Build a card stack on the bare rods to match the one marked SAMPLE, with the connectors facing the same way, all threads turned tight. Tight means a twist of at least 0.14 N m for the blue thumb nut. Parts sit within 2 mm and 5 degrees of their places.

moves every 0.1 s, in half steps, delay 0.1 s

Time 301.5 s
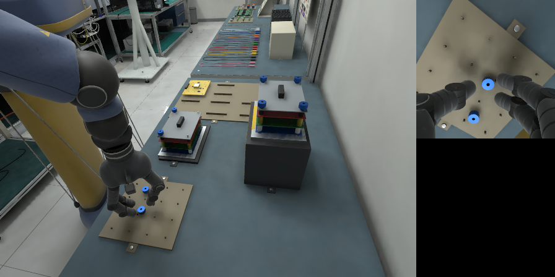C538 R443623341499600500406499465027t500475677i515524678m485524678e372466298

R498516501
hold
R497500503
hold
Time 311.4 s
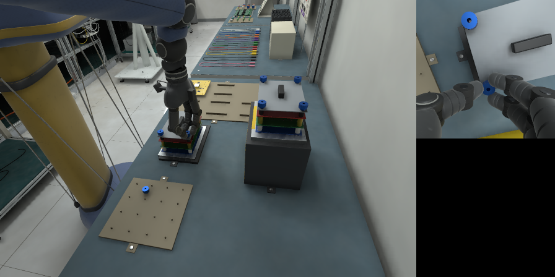C538 R471605397501600500565499576005t500485677i515513677m485514677e413484313

R498498507500596500500e503500501
R498498507500594500500
R500498506500594500500t500504499i500499500m500497499
R500498506500594500500t500499500i500499500m500499500
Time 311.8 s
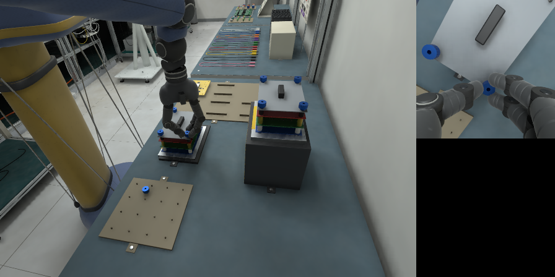C538 R471605397501600500599499513005t500485677i515513677m485514677e414484313

R500498506500584500500t500499500i500502500m500502500
R499498504500550500500t500497500i500503500m500503500
Ri500504500m500503500
R499498503
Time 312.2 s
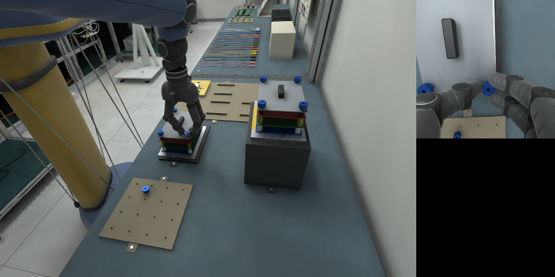C538 R471605398500600500594499465011t500482677i515515677m485516677e414486314

Ri500501500
Rt500498500m500499500
R498496501499482498500i500501500m500499500
R498496501499444498500m500500501
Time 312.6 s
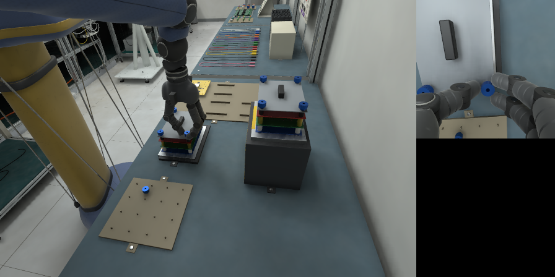C538 R471605398501600500596499470014t500480677i515517677m485517678e413486313

R496496499500416500500i500501501e494492496
R497494499500408500500m500501500
R500494500500406500500
R498496501500406500500e497492497
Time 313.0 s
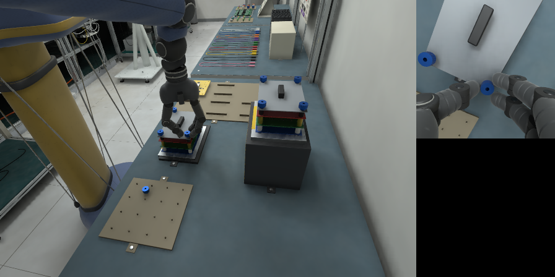C538 R471605397501600500593499536015t500480677i515518678m485518678e413484313

R499496498500406500500
R499496498500404500500
R500498500500406500500
R500498500498406501500e502494499
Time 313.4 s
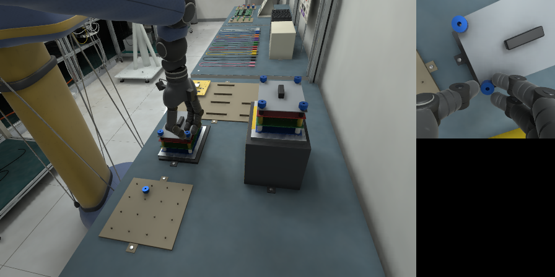C538 R471605397501600501547499588016t500480677i515518678m485518678e413483313

R501496502497404499500
R501496502499404498500
R501498502500406500500
R501498502500406500500e502492499
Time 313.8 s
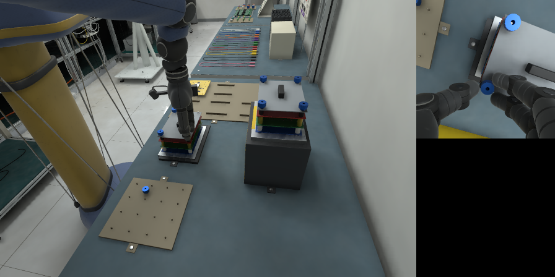C538 R472605397501600501477500597016t500480677i515518678m485518678e413483313

R501498504500406500500
R501496504500406500500
R499496504500406500500
R499496504499404498500
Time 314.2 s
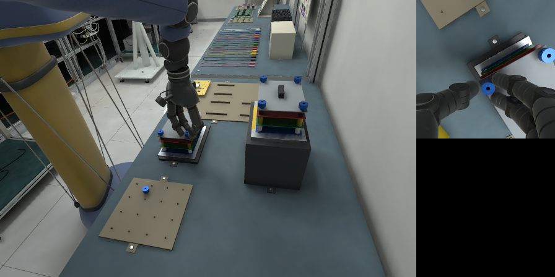C538 R472605397501600501419500558016t500480677i515518678m485518678e414482313

R499496504499406498500e505492503
R497496505500404500500
R498496507500406500500
R497498505500406500500
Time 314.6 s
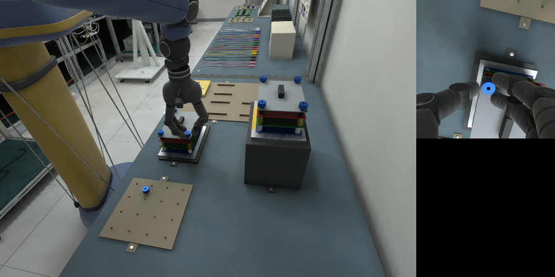C538 R473605398500600501401500489016t500480677i515518678m485518678e416481314

R497498505500406500500
R496498506499406498500e505492503
R495496504499408498500
R497496503500406500500
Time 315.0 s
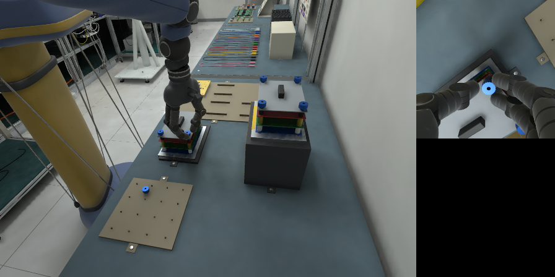C538 R472605398501600500432501427016t500480677i515518678m485518678e417479314

R494498502498406501500
R494498502500404500500
R494498502500406500500
R494498502500406500500e499492498
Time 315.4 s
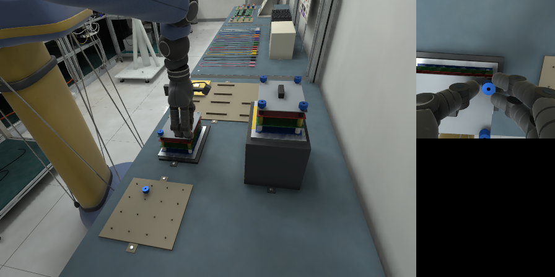C538 R472605398500600500497500400016t500480677i515518678m485518678e417480314

R494498502500406500500t500506500i500494500m500496501
R496498501499406498500
R496500501500410500500t500506500i500494500m500495500
R496498501500442500500t500502499i500498499m500498499
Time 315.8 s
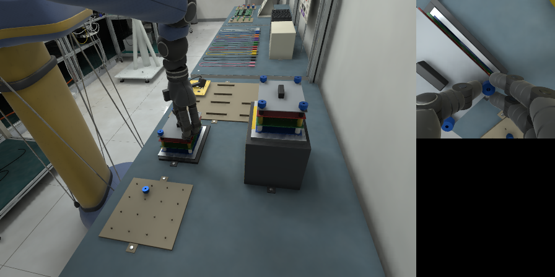C538 R471605398501600500562499422008t500484677i515514679m485515679e417479314

R498498501500478500500t500504498i500496498m500497498
Rt500507497i500494497m500495498
Rt500506498i500495498m500496499
R499496503500506500500m500497499
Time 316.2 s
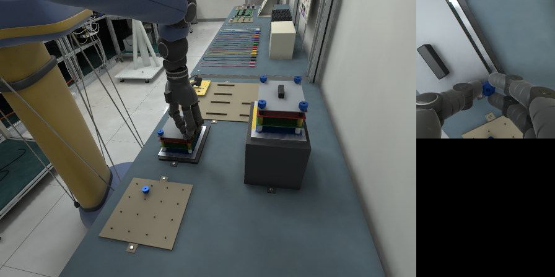C538 R471606398501600500570500428006t500485677i515513678m485514678e417479314

R499498503500536500500t500506498
R501498504500572500500e500500500
R501498504500592500500
R501498504499596498500t500507497i500495498m500495498
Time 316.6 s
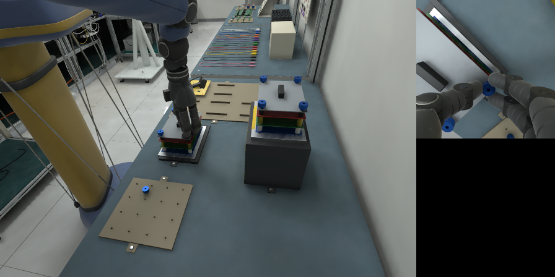C538 R471606399500600500531500405006t500485677i515513678m485515678e418479314

R501498502499594498500m500494498
R501498502500594500500t500507497i500494498e497502499
R501498502500596500500
R501496502500596500500
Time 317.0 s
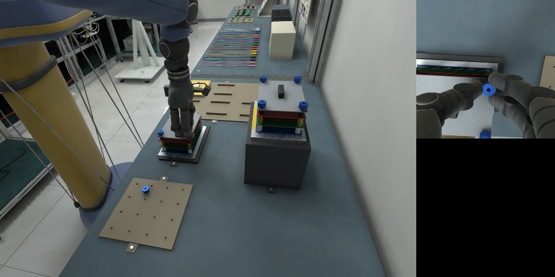C538 R472606399500600500461500408005t500486676i515513678m485515678e417480314

R500496500500596500500
R500498500500594500500e495500497
R500496500500594500500
R498496501500594500500
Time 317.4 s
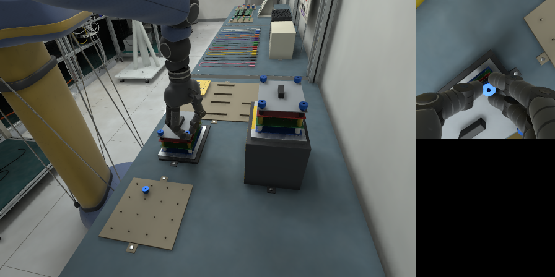C538 R473606398500600500410500457006t500486676i515513678m485515678e417480314

R498498501500594500500
R498498501500594500500
R498496501500594500500e492502496
R496496501500594500500
